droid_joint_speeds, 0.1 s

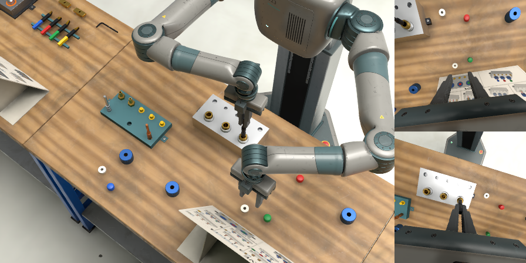R joints 91 8 -84 112 -87 95 -83, 451 70 176, 0 0 -100, -14 99 0, 9. L joints 94 40 -91 93 -87 91 -127, 652 242 161, 0 0 -100, 0 100 0, 48. Torso joints 756. Base. Camera 1227 569 1701, -37 -34 -86, -62 78 -4

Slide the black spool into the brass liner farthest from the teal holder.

[-0.02, 0.00, -0.02, 0.00, -0.02, -0.01, -0.01, 1.00, 0.00, 0.00, 0.00, 0.00, 0.00, 0.00, 0.00, 0.62, 0.000, 0.000, 0.000, 0.00]
